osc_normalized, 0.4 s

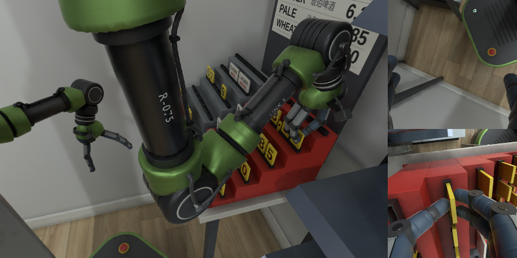R 433 -372 196, -3 12 -99, -74 66 10, 4, tips 0 -11 145, 12 9 147, -12 10 147. L 241 164 -27, 14 -44 -89, -83 43 -34, 126, tips 0 75 145, 12 -74 147, -12 -74 147. Base. Camera -70 -391 549, 65 43 -62, 55 -83 1

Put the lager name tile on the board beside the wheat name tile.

[-0.001, 0.000, 0.010, 0.000, 0.000, 0.000, 0.81, 0.000, -0.011, 0.001, 0.000, 0.027, 0.001, 0.000, 0.027, 0.001, 0.000, 0.000, 0.000, 0.000, 0.000, 0.000, -1.00, 0.000, 0.000, 0.000, 0.000, 0.000, 0.000, 0.000, 0.000, 0.000, 0.000, 0.000, 0.000]
